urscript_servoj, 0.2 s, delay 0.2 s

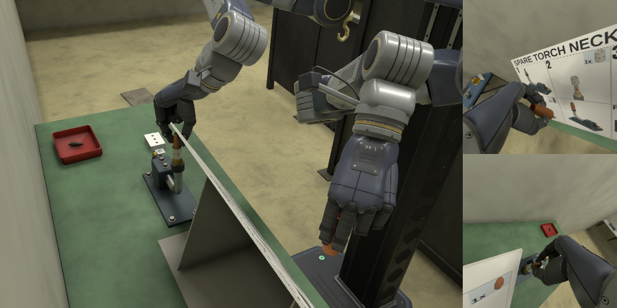R joints 10 103 -99 87 74 -103 125, 509 -68 187, 0 1 -100, 62 -79 0, 1, tips 15 36 124, 17 58 125, 7 45 63, -10 43 56, -22 42 51. L joints -55 64 62 128 -69 -92 -20, 402 269 206, 0 0 -100, -77 -64 0, 17, tips 15 -30 124, 24 -61 126, 6 -61 126, -10 -43 56, -22 -42 51. Torso joints 572. Base. Camera 720 545 607, -39 -72 -58, -89 45 4
servoj([0.1737, 1.8026, -1.7357, 1.5147, 1.2902, -1.8033, 2.1883]) # right
rq_move(253) # right
set_thumb([0.015, 0.036, 0.124]) # right
set_index([0.017, 0.058, 0.125]) # right
set_middle([0.007, 0.045, 0.063]) # right
set_ring([-0.010, 0.043, 0.056]) # right
set_little([-0.022, 0.042, 0.051]) # right
servoj([-0.9520, 1.1201, 1.0880, 2.2393, -1.1978, -1.6129, -0.3538]) # left
rq_move(211) # left
set_thumb([0.015, -0.030, 0.124]) # left
set_index([0.024, -0.061, 0.126]) # left
set_middle([0.006, -0.061, 0.126]) # left
set_ring([-0.010, -0.043, 0.056]) # left
set_little([-0.022, -0.042, 0.051]) # left
set_torso([0.572])
set_base([0.000, 0.000, 0.0000])

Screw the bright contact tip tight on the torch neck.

servoj([-0.0623, 1.8636, -1.9941, 1.0715, 1.7544, -1.9476, 2.6722]) # right
rq_move(255) # right
set_thumb([0.018, 0.047, 0.121]) # right
set_index([0.018, 0.049, 0.122]) # right
set_ring([-0.010, 0.042, 0.056]) # right
set_little([-0.021, 0.041, 0.051]) # right
servoj([-0.9526, 1.1207, 1.0875, 2.2396, -1.1991, -1.6137, -0.3537]) # left
rq_move(250) # left
set_thumb([0.018, -0.045, 0.120]) # left
set_index([0.022, -0.052, 0.123]) # left
set_middle([0.006, -0.054, 0.123]) # left
set_ring([-0.010, -0.044, 0.056]) # left
set_base([0.000, 0.000, 0.0001])
